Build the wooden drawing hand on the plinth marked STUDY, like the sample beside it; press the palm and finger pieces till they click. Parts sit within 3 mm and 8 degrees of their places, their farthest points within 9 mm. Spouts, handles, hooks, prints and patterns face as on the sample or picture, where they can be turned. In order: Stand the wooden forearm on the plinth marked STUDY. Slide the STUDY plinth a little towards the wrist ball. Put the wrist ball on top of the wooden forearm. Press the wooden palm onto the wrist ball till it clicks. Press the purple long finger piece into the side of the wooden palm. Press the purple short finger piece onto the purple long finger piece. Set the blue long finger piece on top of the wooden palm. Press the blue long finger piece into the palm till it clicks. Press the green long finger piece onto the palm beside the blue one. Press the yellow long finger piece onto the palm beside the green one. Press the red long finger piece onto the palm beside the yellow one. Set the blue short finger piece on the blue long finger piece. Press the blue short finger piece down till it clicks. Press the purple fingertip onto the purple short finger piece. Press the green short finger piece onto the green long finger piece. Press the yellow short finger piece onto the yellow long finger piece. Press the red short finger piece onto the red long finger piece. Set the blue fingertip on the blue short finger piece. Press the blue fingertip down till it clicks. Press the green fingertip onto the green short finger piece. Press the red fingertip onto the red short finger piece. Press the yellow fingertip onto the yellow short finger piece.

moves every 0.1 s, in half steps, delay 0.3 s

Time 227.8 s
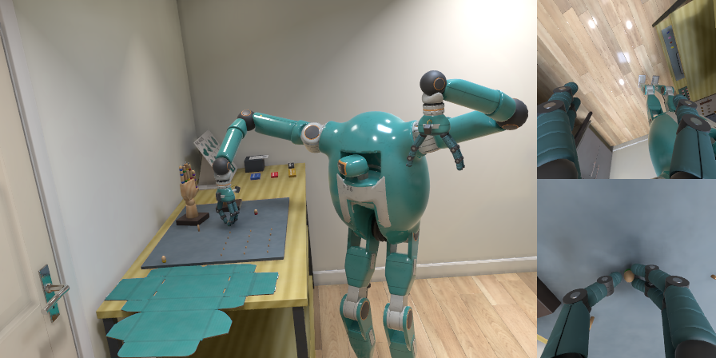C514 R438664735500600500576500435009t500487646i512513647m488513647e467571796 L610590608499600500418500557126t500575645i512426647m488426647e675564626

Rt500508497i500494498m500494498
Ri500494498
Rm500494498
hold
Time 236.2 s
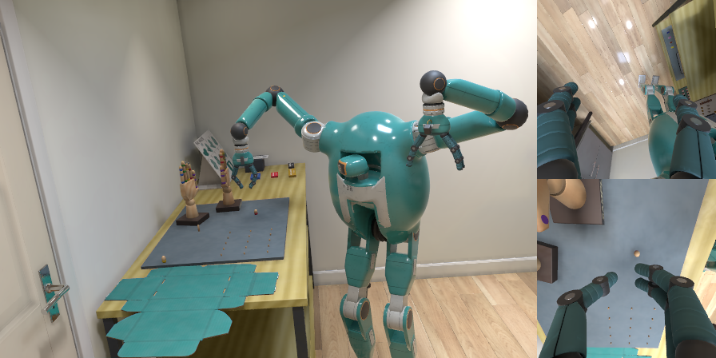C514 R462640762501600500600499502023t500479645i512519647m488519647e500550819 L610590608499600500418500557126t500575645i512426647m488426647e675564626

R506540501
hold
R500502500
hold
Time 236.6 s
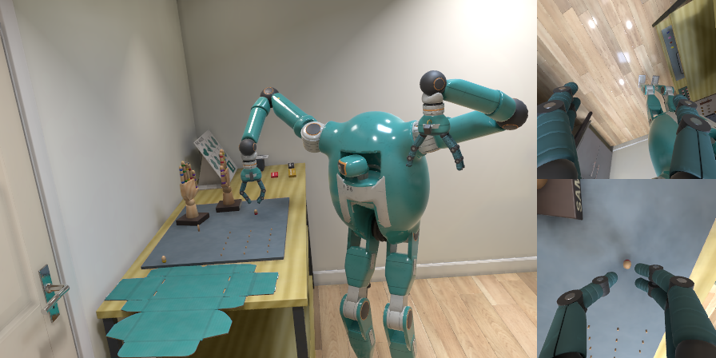C514 R466655762501600500600499508023t500479645i512519647m488519647e494551815 L610590608500600500418500557126t500575645i512426647m488426647e675564626

hold
R496514499
R494528499
R496536499
R496532499
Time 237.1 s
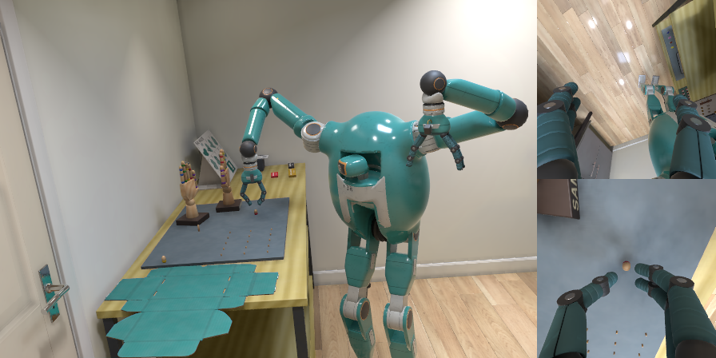C514 R466655762500600500600500508023t500479645i512519647m488519647e493552815 L610590608499600500418500557126t500575645i512426647m488426647e675564626

R498526500
R500518500
R502510500
hold
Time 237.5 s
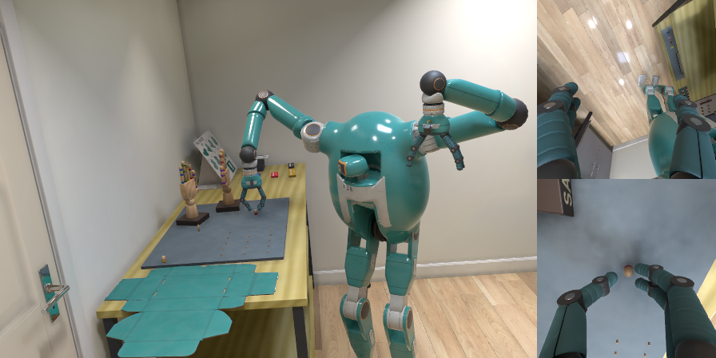C514 R465663762501600500600499508023t500479645i512519647m488519647e488554812 L610590608499600500418500557126t500575645i512426647m488426647e675564626

hold
Rt500504500i500495500m500495500
Rt500505500
Rt500505500i500494500m500495500
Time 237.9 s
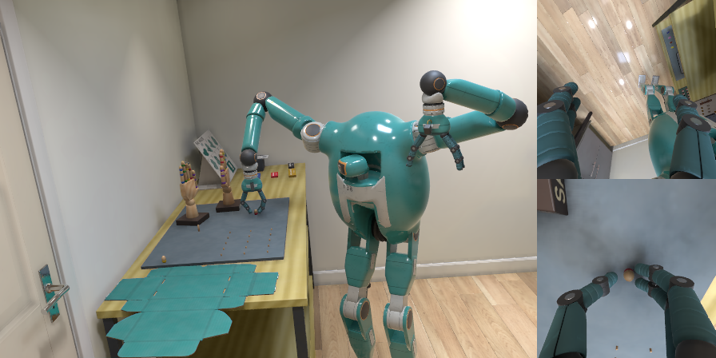C514 R465664762500600500600499508023t500479645i512519647m488519647e487554812 L610590608499600500418500557126t500575645i512426647m488426647e675564626

Rt500505500i500494500m500494500
Rt500505500i500495500m500495500
Rt500505500m500496500
Rt500503499i500497499m500497499
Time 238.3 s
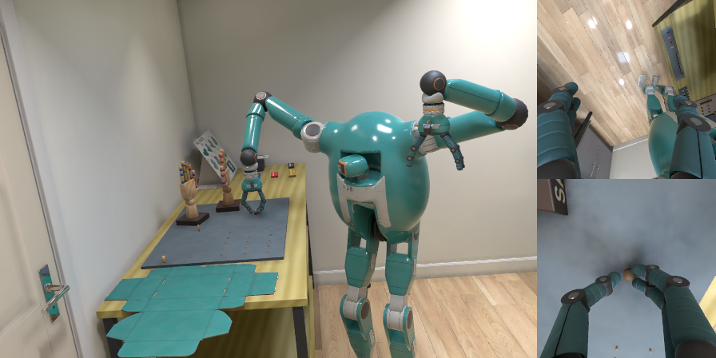C514 R465664762500600501600499508012t500484645i512513647m488514647e487554812 L610590608499600500418500557126t500575645i512426647m488426647e675564626

Rt500505498i500495498m500495498
Rt500506497i500494497m500494497
hold
Rt500507498i500494498
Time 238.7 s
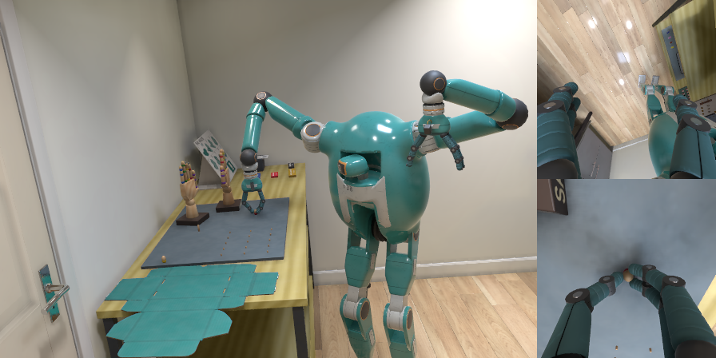C514 R465664762500600501600499508005t500488645i512510647m488510647e487554812 L610590608499600500418500557126t500575645i512426647m488426647e675564626

Rm500497499
hold
R500496500t500506497
R498476500e518496513
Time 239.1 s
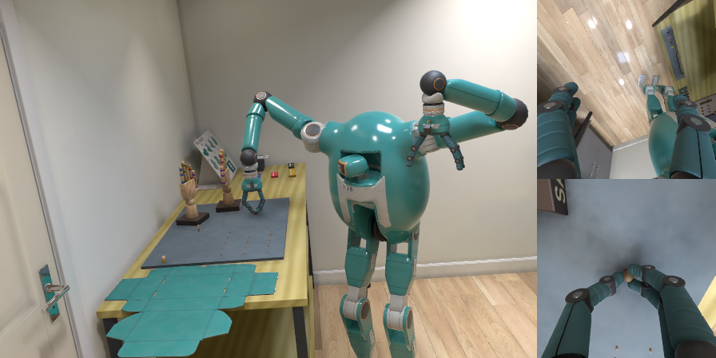C514 R465664762500600500600499508003t500489645i512510646m488509646e487554812 L610590608499600500418500557126t500575645i512426647m488426647e675564626

R498450502t500503498i500495498m500498499e535490522
R493424503e548482527
R486404502m500498500e550482527
R475400502t500504498e543490524
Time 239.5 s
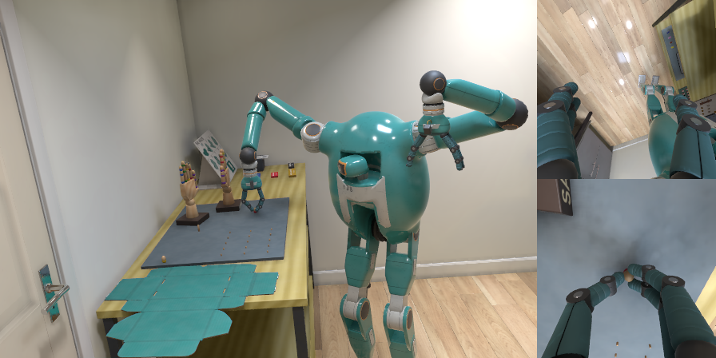C514 R465659762500600500600499508003t500489645i512510647m488509646e491553814 L610590608500600500418500557126t500575645i512426647m488426647e675565626

R465400502500502500500t500505498i500495498
R455406504t500506498i500494498m500497499
R444410505
R436416505500502500500m500496499
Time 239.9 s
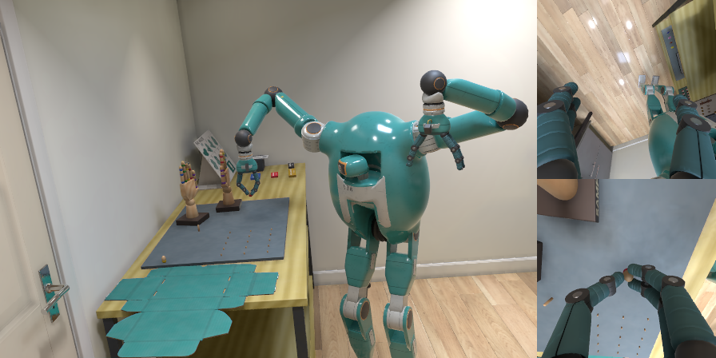C514 R460638763500600500600500507004t500489645i512510646m488509646e500550819 L610590608500600500418500557126t500575645i512426647m488426647e675564626

R428422504
R420428505i500493498
R416434506
R412442507502502502500
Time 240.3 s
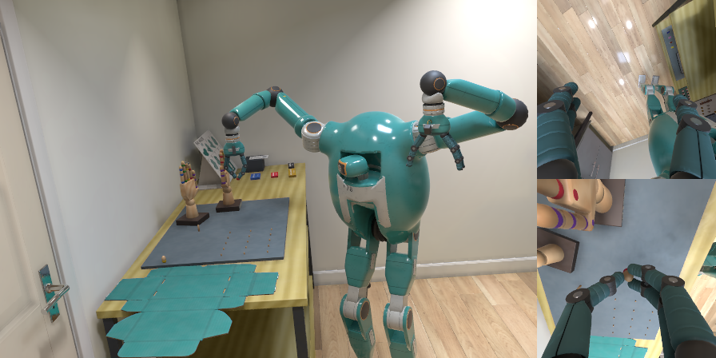C514 R447619764500600500600500507003t500489645i512510646m488509646e498551818 L610590608499600500418500557126t500575645i512426647m488426647e675564626

R408448507
R403454508i500495498m500497499
R401458507t500505498m500498499
R403464508
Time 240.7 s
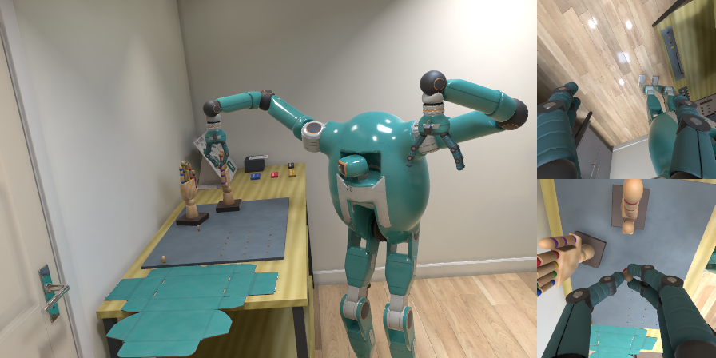C514 R428606765500600500600500506003t500489645i512509647m488508646e487554812 L610590608499600500418500557126t500575645i512426647m488426647e675564626

R407472508502502502500
R428482506
R451488504
R473492504
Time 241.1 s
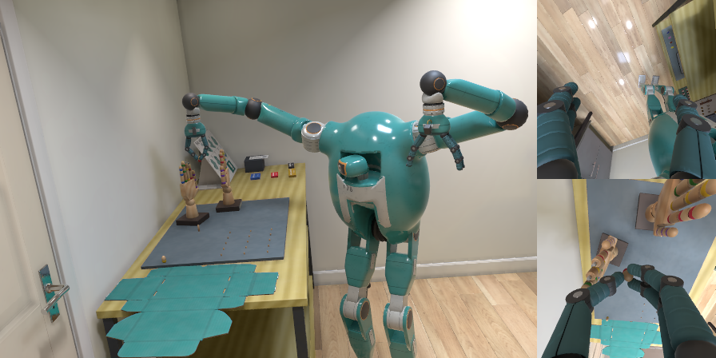C514 R407598766500600499600500506003t500489645i512509647m488509646e472562799 L610590608499600500418500557126t500575645i512426647m488426647e675564626

R490498500500500500500t500504498i500496498m500498499
Rt500504499m500499500
R500500500
R500500502t500505498i500495498m500498499
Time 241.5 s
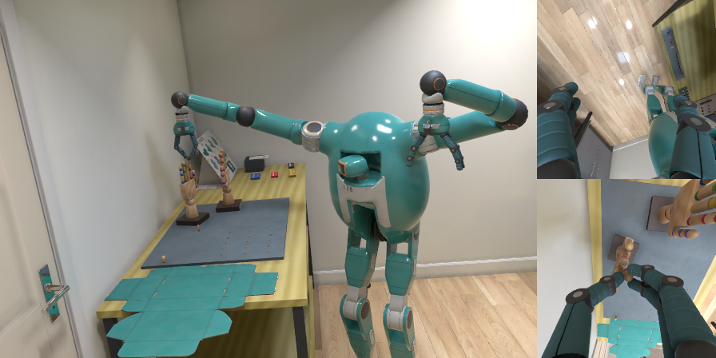C514 R401597767500600499600500506003t500489645i512509647m488509646e466566791 L610590608499600500418500557126t500575645i512426647m488426647e675564626

R493504507498500498500
R488510510497500495500t500504498i500496498m500498499
R491514507495502493500t500503499
R495516503495502493500i500495498
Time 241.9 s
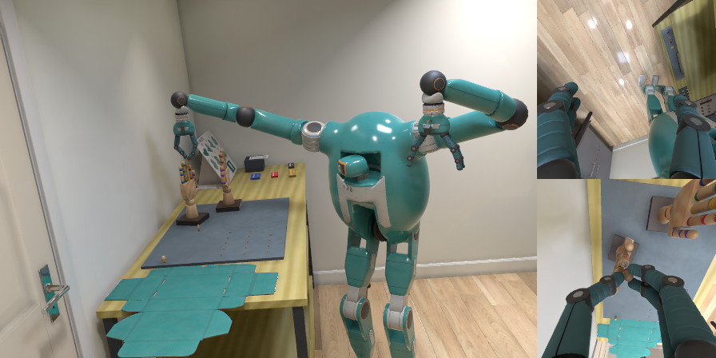C514 R400597768501600499600499506003t500489645i512510647m488509646e466566790 L610590608499600500418500557126t500575645i512426647m488426647e675564626

R498512502497500495500t500505498
R500510500
hold
hold
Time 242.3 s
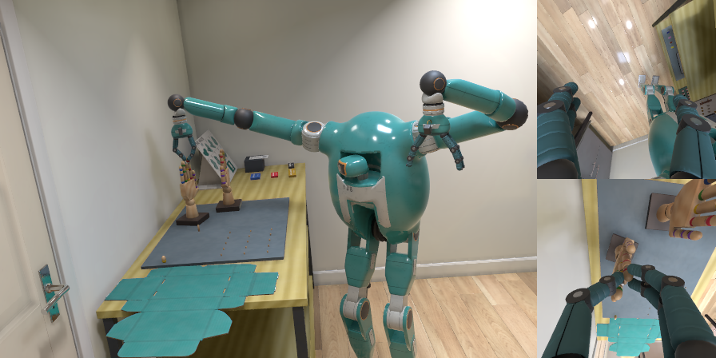C514 R399600768505600495600495505004t500488645i512509646m488509646e464568788 L610590608499600500418500557126t500575645i512426647m488426647e675564626

Ri500494498m500497499
hold
R500502500t500507497i500493497m500496498
R500506500t500508497i500492497m500495498
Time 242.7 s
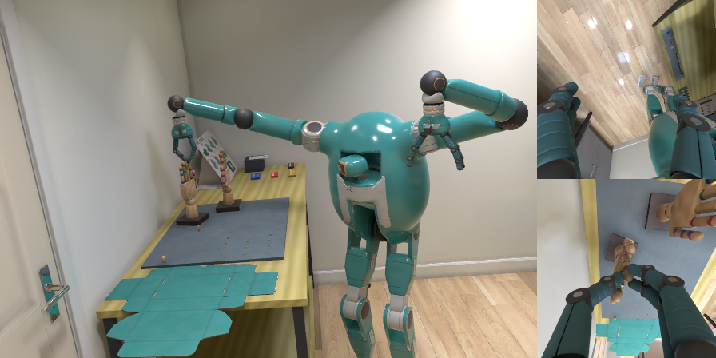C514 R399601768505600496600495505003t500489645i512509646m488509646e464568788 L610590608499600500418500557126t500575645i512426647m488426647e675564626

R498508500
R498512500t500509496
R498514500i500492497
R498516502
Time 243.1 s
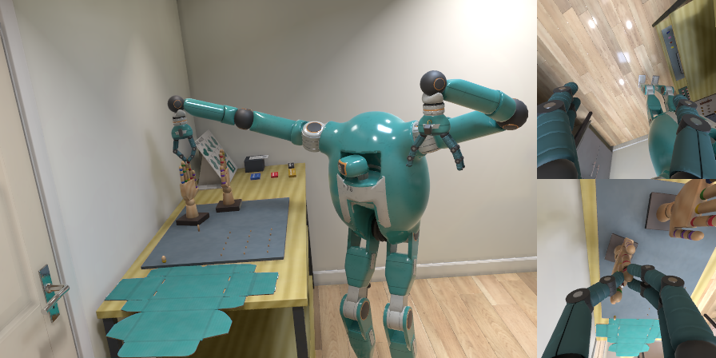C514 R399601768505600495600495505002t500489645i512509646m488508646e464568788 L610590608499600500418500557126t500575645i512426647m488426647e675564626

R498516500t500509496i500491496m500494498
R498516500t500510496i500490496
R498514500m500493497
Rt500512495i500490496m500493497
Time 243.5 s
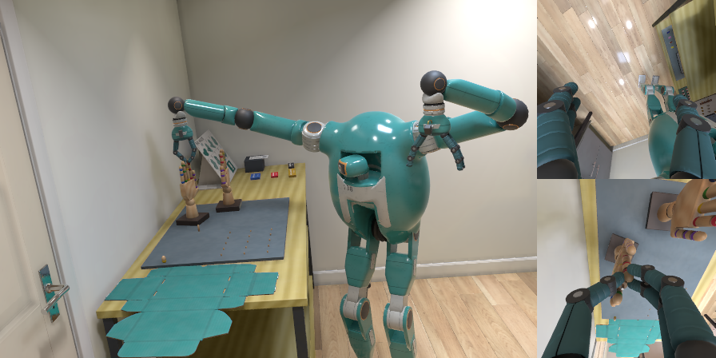C514 R399603768505600495600495505002t500490644i512509646m488508646e465568789 L610590608499600500418500557126t500575645i512426647m488426647e675565626

Ri500489496
hold
Rt500513494m500492497
hold
R498506502
R500500502t500510496i500491497m500494498
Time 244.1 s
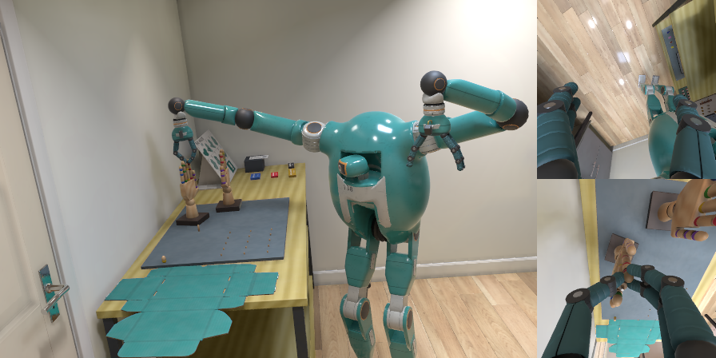C514 R399603768505600495600495505001t500490644i512509646m488508646e465568789 L610590608499600500418500557126t500575645i512426647m488426647e675565626

Rt500503499i500497499m500498499
Rt500499500i500501500m500501500
Rt500498500i500502500m500502500
Rt500497500i500503500m500503500
Rt500497500i500504500m500504500
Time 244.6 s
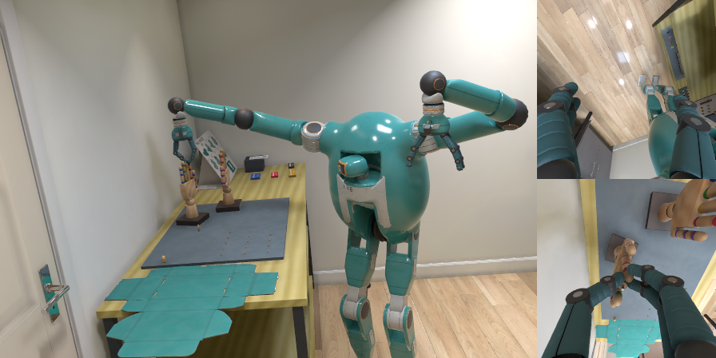C514 R399603768505600495600495505003t500489645i512509646m488508646e465568789 L610590608499600500418500557126t500575645i512426647m488426647e675565626

Rm500504500
Ri500503500
Ri500501500
Ri500502500m500502500
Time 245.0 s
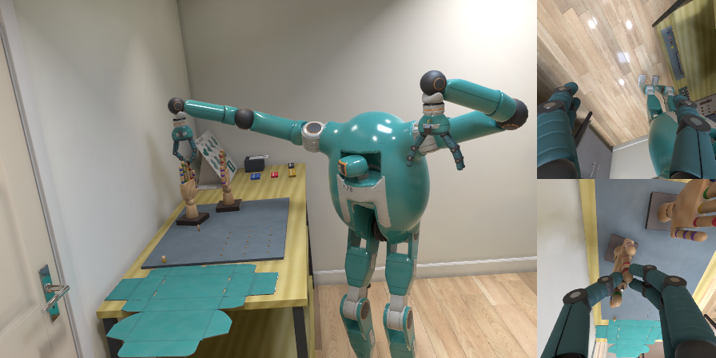C514 R399603768505600496600495505009t500485645i512512646m488512646e465568789 L610590608499600500418500557126t500575645i512426647m488426647e675564626

Rt500499500
Ri500502500m500502500
Rt500498501m500502501
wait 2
R499476496t500498500i500502500m500502500
R498454489e490492466
R498456467e489480458 Le500500498
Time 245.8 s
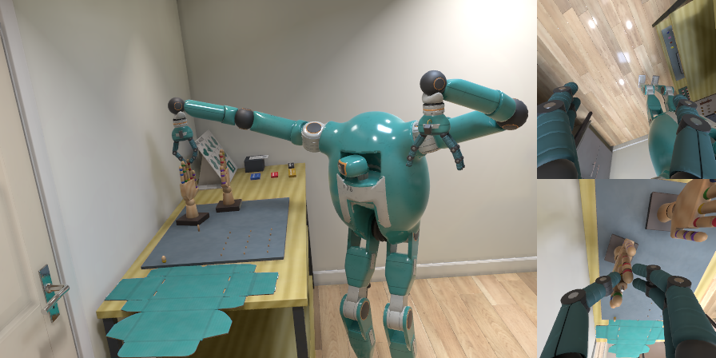C514 R399603769505600496600495505016t500483646i512516646m488516647e465568789 L610590608499600500418500557126t500575645i512426647m488426647e675564626

R497468447500500500500e490476454
R496478440e492478450 Le502496500
R495488446e491484460
R495502459
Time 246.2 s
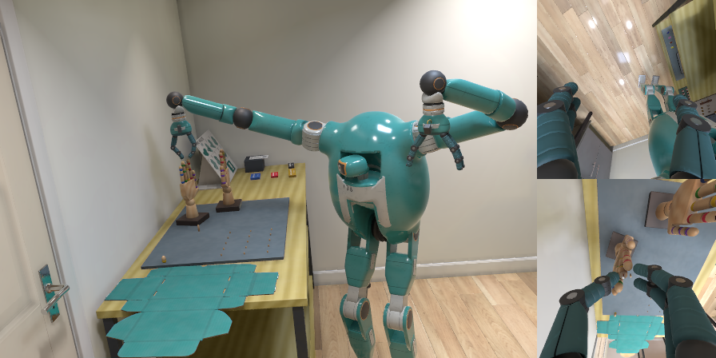C514 R399595764505600495600495505019t500481646i512518646m488518647e463565781 L610590608500600500418500557126t500575645i512426647m488426647e675564626

R498502477
hold
hold
hold
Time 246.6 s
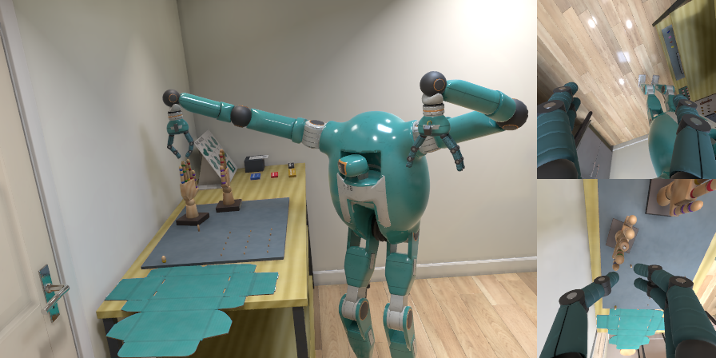C514 R398593754505600496600495505020t500481646i512518646m488518647e461563775 L610591608500600500418500557126t500575645i512426647m488426647e675565626

B502501503
B511504513
B525510529
B539517545
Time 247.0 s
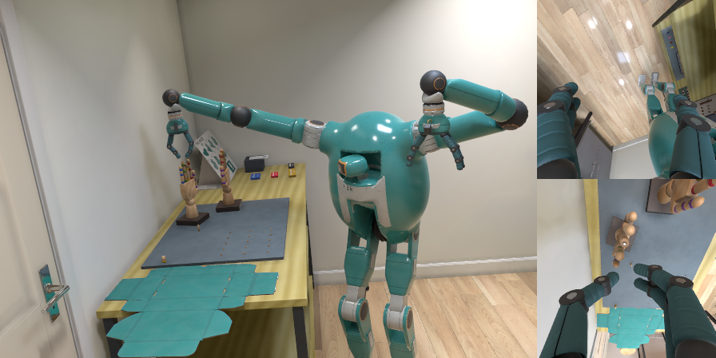C514 R398593753505600495600495505020t500481646i512518646m488518647e461563774 L610590608499600500418500557126t500575645i512426647m488426647e675565626

R497502485 B548521556
B552523561
B551523560
B545520554
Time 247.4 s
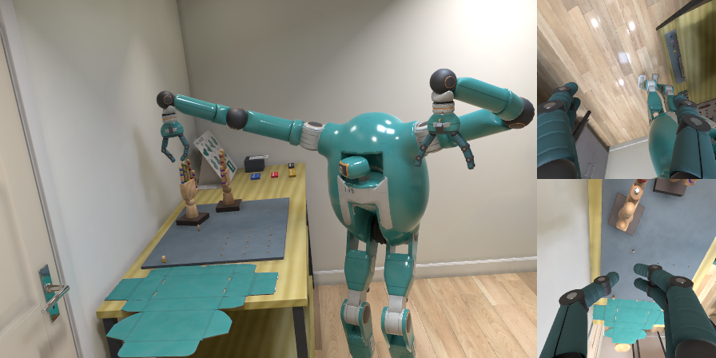C514 R394593722506600495599495515020t500481646i512518646m488518647e454563743 L619590599500600499413500549126t500575645i512426647m488426647e685565621

B535515542
B521509526
hold
hold
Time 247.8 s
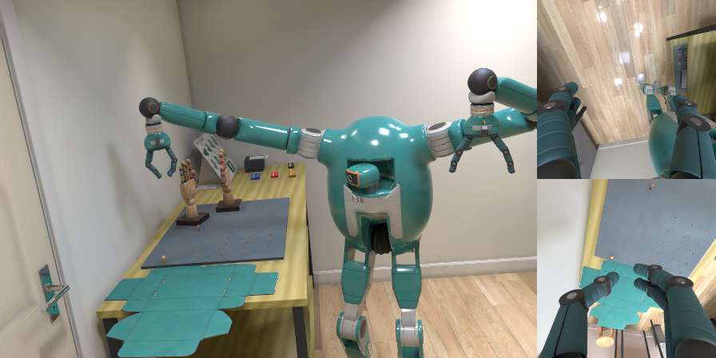C514 R395593665506600497595495532020t500481646i512518646m488518647e451563700 L639590581499600500406499533126t500575645i512426647m488426647e698565617

hold
hold
hold
hold
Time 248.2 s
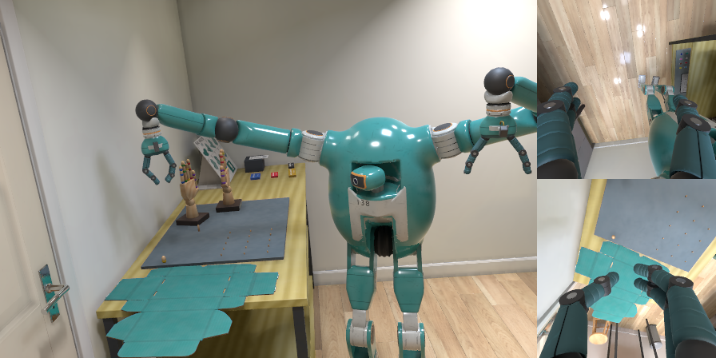C514 R397592657506600497594495534020t500481646i512518646m488518647e451563696 L642590581499600500405500530126t500575645i512426647m488426647e699564617

hold
hold
hold
hold
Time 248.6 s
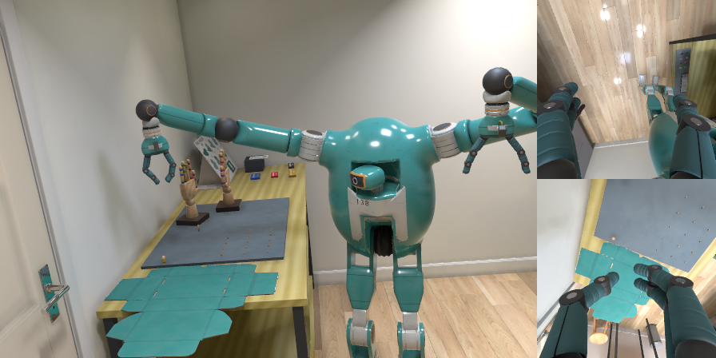C514 R397593657506600497594495535020t500481646i512518646m488518647e451563696 L642590580500600500405500530126t500575645i512426647m488426647e699565616

R496522500500504500500t500498500i500502500m500502500
R490546502500508500500
R484572505501514503500
R480590503501518503500
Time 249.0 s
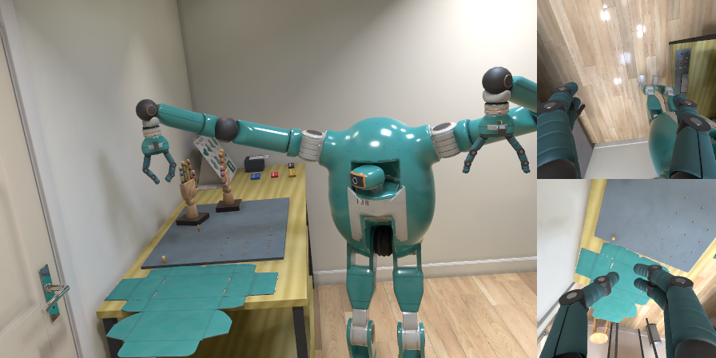C514 R397593657506600497594495534020t500481646i512518646m488518647e451564697 L642590580500600500405500530126t500575645i512426647m488426647e699565616

R478598504501524503500
R479600503503528504500
R479600503502530505500
R479600503502530505500
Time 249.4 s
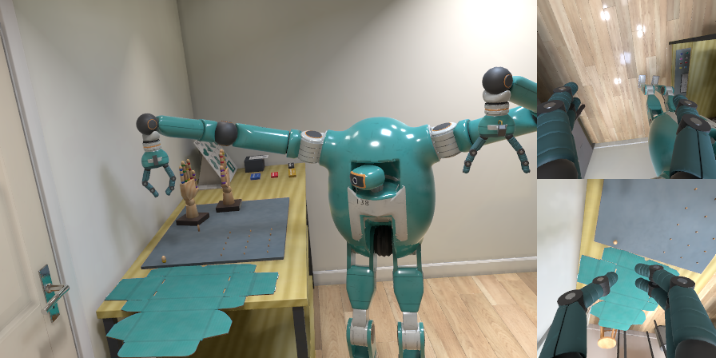C514 R393610657505600497597496523023t500479646i512520646m488520647e449570702 L642590580499600500405500530126t500575645i512426647m488426647e699565616

R479600505501528503500
R480600503501526503500
R481596502503524504500
R484588501503520504500e495534475
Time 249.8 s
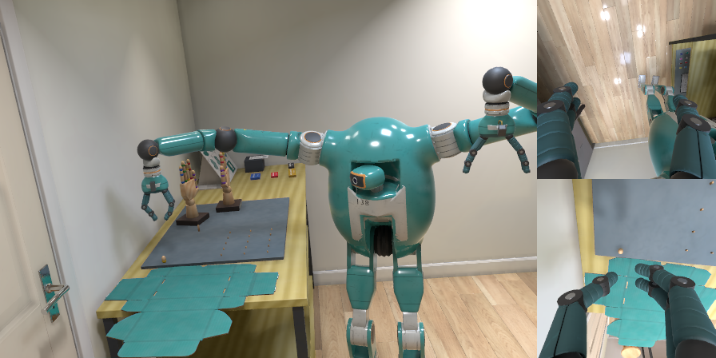C514 R388632658502600499600498501024t500479646i512520646m488520647e448576703 L642590580499600500405500530126t500575645i512426647m488426647e699565616

R488568501502514501500
R493546501499508502500 L500500500
R497524501
hold
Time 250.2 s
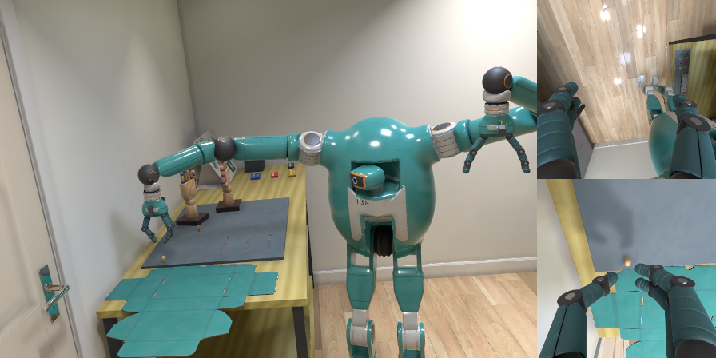C514 R385652658500600500599500484024t500479646i512520646m488520647e447584698 L642590580499600500405500530126t500575645i512426647m488426647e699564617

R500500500
hold
R501502498
R504514496
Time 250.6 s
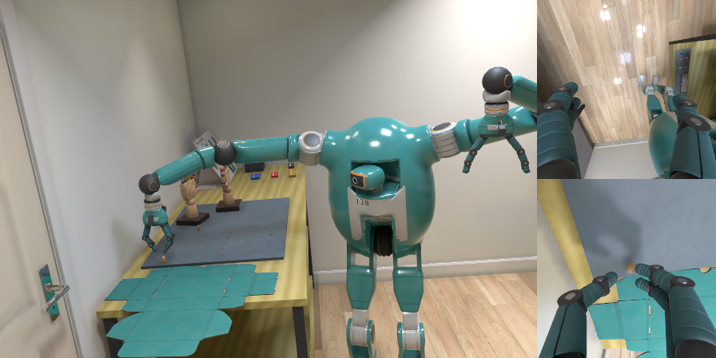C514 R384656659500600500598500482024t500479646i512520646m488520647e447585698 L642590580500600500405500530126t500575645i512426647m488426647e699564617

R506526492
R504532493
R502532496
R500526500
R500520500
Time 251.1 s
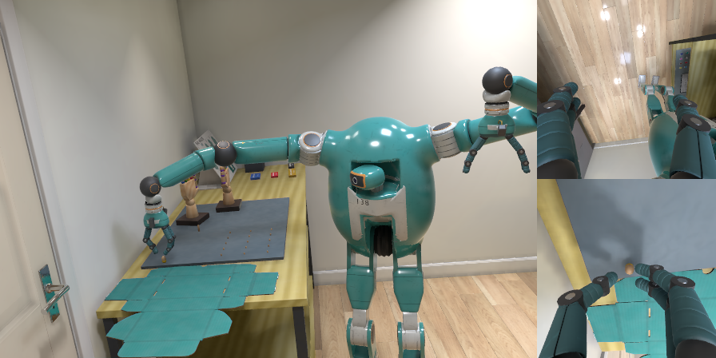C514 R385660657500600500598500482024t500479646i512520646m488520647e447587697 L642590580500600500405500530126t500575645i512426647m488426647e699564616

R500510500
hold
hold
Rt500504500i500496500m500496500
